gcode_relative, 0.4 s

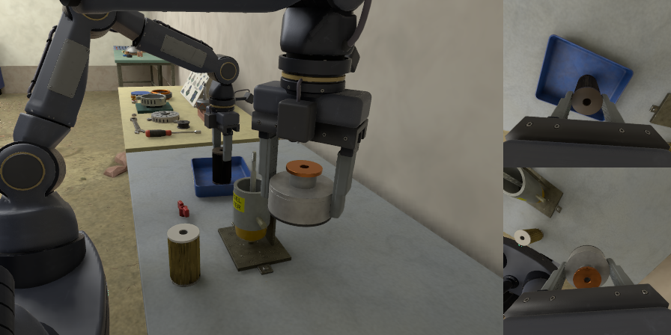R 423 -214 249, 1 0 -100, 65 -76 0, 73. L 485 342 92, 0 0 -100, 18 -98 0, 53. Base. Camera 242 -524 429, 33 86 -39, 94 -34 4

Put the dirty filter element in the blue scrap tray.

T1 G91 G1 X0.0 Y0.0 Z0.0 A0.0 B0.0 C0.0 S62.0
T2 G91 G1 X0.1 Y0.7 Z3.1 A0.0 B0.0 C0.0 S46.7
